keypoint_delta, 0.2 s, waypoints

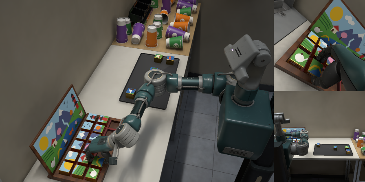R -156 971 679, -9 99 7, -97 -10 24, 47, tips 14 15 124, 24 77 126, 6 77 125, -10 43 56, -22 42 51. Base. Camera 1032, 0 66 75, 100 0 0

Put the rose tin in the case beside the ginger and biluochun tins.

R505475517504501501494500496t500499500i500502500m500502500r500500501l501500500
